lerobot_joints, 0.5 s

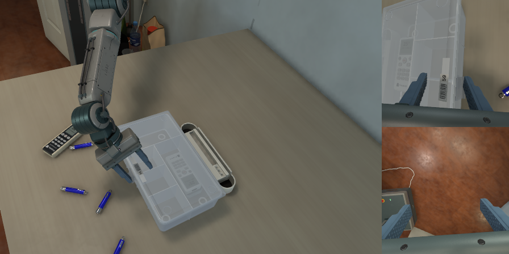R joints -43 122 71 133 -59 -19, 523 -714 1173, 0 0 -100, 0 -100 0, 110. L joints 40 17 31 -24 -66 -143, 658 572 834, 0 59 -81, 62 -63 -46, 58. Torso joints 918. Camera 1099 731 1566, -67 -6 -74, -25 96 14
{"right_j1.pos": -43.3, "right_j2.pos": 121.7, "right_j3.pos": 70.6, "right_j4.pos": 133.4, "right_j5.pos": -58.7, "right_j6.pos": -19.2, "right_grip.pos": 100, "left_j1.pos": 39.5, "left_j2.pos": 17.2, "left_j3.pos": 30.8, "left_j4.pos": -23.9, "left_j5.pos": -66.4, "left_j6.pos": -143.2, "left_grip.pos": 53, "t1.pos": 917.5}

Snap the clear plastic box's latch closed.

{"right_j1.pos": -43.3, "right_j2.pos": 121.6, "right_j3.pos": 70.3, "right_j4.pos": 133.5, "right_j5.pos": -58.8, "right_j6.pos": -19.6, "right_grip.pos": 100, "left_j1.pos": 37.3, "left_j2.pos": 17.2, "left_j3.pos": 37.0, "left_j4.pos": -22.2, "left_j5.pos": -69.8, "left_j6.pos": -144.5, "left_grip.pos": 66, "t1.pos": 916.8}
